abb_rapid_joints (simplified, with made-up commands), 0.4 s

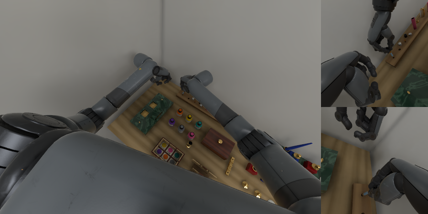R joints 43 12 -54 64 34 -45 12, 641 52 86, 2 0 -100, 75 66 1, 0, tips 17 38 123, 24 51 124, 6 55 124, -14 43 57. L joints 18 27 -20 94 41 -65 -15, 601 186 132, 0 0 -100, -78 63 0, 2, tips 17 -33 108, 25 -60 109, 6 -44 75, -13 -40 67. Torso joints 791. Base. Head 20 60. Camera 110 23 729, 47 17 -87, 34 -94 0
T_ROB_R: MoveAbsJ [43.2,12.2,-53.8,64.2,34.2,-45.3,11.5], v10, fine, tool0;
T_ROB_R: g_MoveTo 0.0;
T_ROB_R: Set_thumb [17.2,37.6,122.7];
T_ROB_R: Set_index [23.9,51.2,123.9];
T_ROB_R: Set_middle [5.6,54.9,124.4];
T_ROB_R: Set_ring [-13.6,42.8,56.5];
T_ROB_L: MoveAbsJ [17.9,27.4,-19.6,94.4,41.4,-65.1,-15.1], v10, fine, tool0;
T_ROB_L: g_MoveTo 2.5;
T_ROB_L: Set_thumb [17.4,-32.9,107.7];
T_ROB_L: Set_index [25.1,-60.0,108.7];
T_ROB_L: Set_middle [5.6,-43.7,74.9];
T_ROB_L: Set_ring [-13.1,-40.1,66.8];
Set_torso [791.0];
Set_base [0.0,0.0,0.0];
Set_head [20.0,60.0];

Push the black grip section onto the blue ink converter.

T_ROB_R: MoveAbsJ [43.2,11.6,-54.1,62.3,34.8,-44.4,10.9], v20, fine, tool0;
T_ROB_R: Set_thumb [19.0,58.4,114.0];
T_ROB_R: Set_index [22.9,44.9,121.0];
T_ROB_R: Set_middle [5.6,43.3,119.0];
T_ROB_R: Set_ring [-13.5,42.9,56.5];
T_ROB_L: MoveAbsJ [18.2,27.4,-19.7,94.0,41.5,-65.1,-15.2], v10, fine, tool0;
T_ROB_L: Set_thumb [16.7,-32.9,107.3];
T_ROB_L: Set_index [24.9,-60.1,108.8];
T_ROB_L: Set_middle [5.6,-43.7,75.7];
T_ROB_L: Set_ring [-13.1,-40.2,66.3];
Set_head [19.9,59.9];
